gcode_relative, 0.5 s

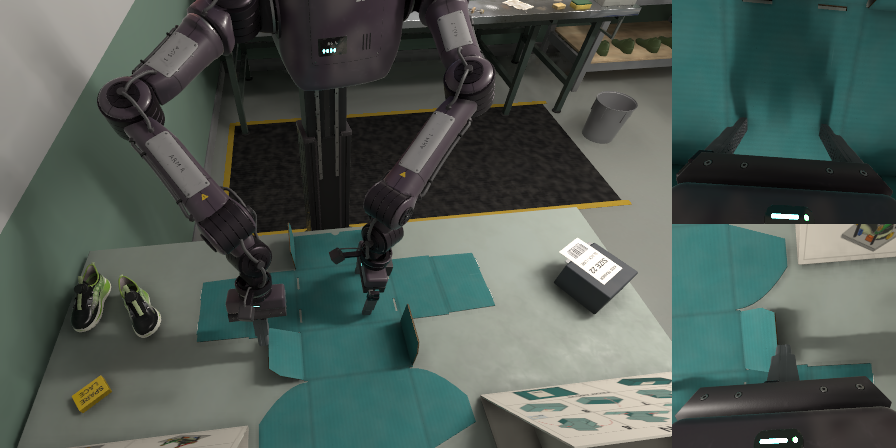R 575 -318 57, 33 -6 -94, -16 -99 1, 0. L 498 -70 16, -2 -14 -99, -99 17 0, 104. Base. Camera 974 -271 839, -63 18 -75, 28 96 -1

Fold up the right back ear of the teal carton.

T1 G91 G1 X10.6 Y64.1 Z25.9 A3.6 B-0.7 C0.0 S0.0
T2 G91 G1 X0.3 Y0.5 Z-0.1 A0.0 B0.0 C0.0 S104.3
M100 (base) 0.1 0.2 0.0
